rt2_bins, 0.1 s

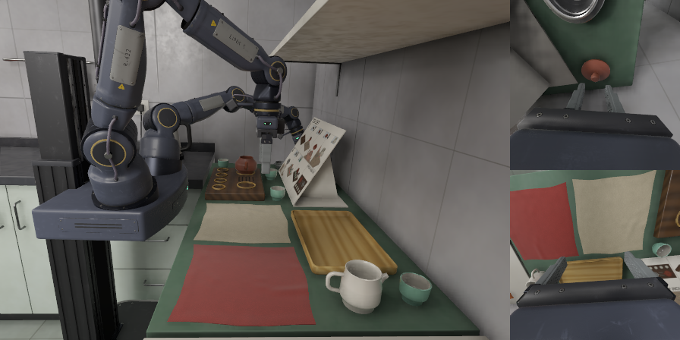R 421 -143 200, 0 0 -100, 0 100 0, 110. L 678 527 66, 43 -14 -89, 31 95 0, 38. Base. Camera 374 -870 386, 3 96 -27, 100 -2 4

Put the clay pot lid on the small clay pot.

0 128 128 128 128 128 128 0 128 128 123 128 128 128 168 128 128 128
